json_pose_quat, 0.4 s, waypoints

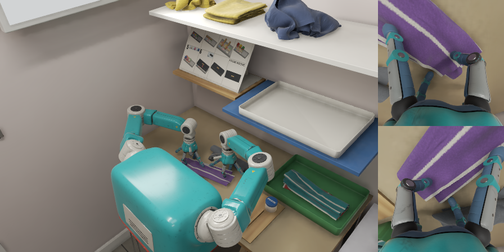R 447 72 15, -9 -3 -100, 94 32 -9, 48, tips 0 -31 123, 94 0 110, 0 30 123, -93 0 111. L 374 277 17, -9 -1 -100, -99 -15 9, 51, tips 0 32 124, 90 0 114, 0 -32 123, -96 0 108. Base. Camera -380 -707 1153, 50 63 -59, 74 -66 -8
{"right": {"position": [0.447, 0.072, 0.015], "rotation": [0.027, -0.582, -0.812, 0.036], "gripper": 0.048, "thumb": [0.000, -0.031, 0.123], "index": [0.094, 0.000, 0.110], "middle": [0.000, 0.030, 0.123], "ring": [-0.093, 0.000, 0.111]}, "left": {"position": [0.374, 0.277, 0.017], "rotation": [0.034, 0.756, -0.653, -0.030], "gripper": 0.051, "thumb": [0.000, 0.032, 0.124], "index": [0.090, 0.000, 0.114], "middle": [0.000, -0.032, 0.123], "ring": [-0.096, 0.000, 0.108]}, "base": [0.000, 0.000, 0.000]}

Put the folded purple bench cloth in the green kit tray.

{"right": {"position": [0.446, 0.072, 0.010], "rotation": [0.027, -0.582, -0.812, 0.035], "gripper": 0.049, "index": [0.096, 0.000, 0.108], "middle": [0.000, 0.031, 0.123], "ring": [-0.096, 0.000, 0.109]}, "left": {"position": [0.374, 0.277, 0.012], "rotation": [0.033, 0.761, -0.647, -0.030], "gripper": 0.052, "thumb": [0.000, 0.033, 0.123], "index": [0.094, 0.000, 0.111], "middle": [0.000, -0.033, 0.123], "ring": [-0.096, 0.000, 0.109]}, "base": [0.001, 0.000, 0.000]}
